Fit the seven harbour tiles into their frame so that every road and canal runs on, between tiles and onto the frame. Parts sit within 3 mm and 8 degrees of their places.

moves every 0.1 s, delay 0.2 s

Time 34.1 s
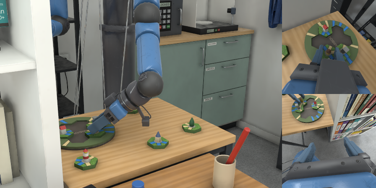C519 R395591561521578441413488452094e404561672 L463614506425564513517500599038e505539568

L501483501
L508484502500499500500
L517488504500497500500
L526493505500496501500
L534498507500495501500
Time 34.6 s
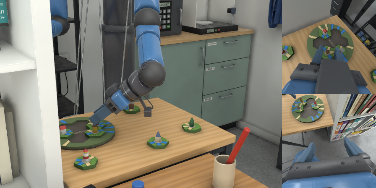C519 R395591561521578441413488452094e404561671 L467607506425565511515500599038e507545576

L541500508500495501500
L545500509500495501500
L546500509500494501500
L546500509501494501500
L546499509500495501500
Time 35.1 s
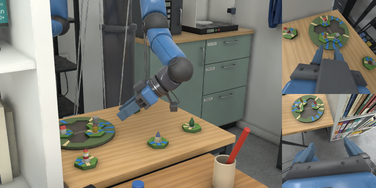C519 R395591561521578441413488452094e404561671 L490606511423563503504501600038e515549584

L546499509500495501500
L546500509500495500500
L546500508500495500500
L545500509500495501500
L545501509500495501500
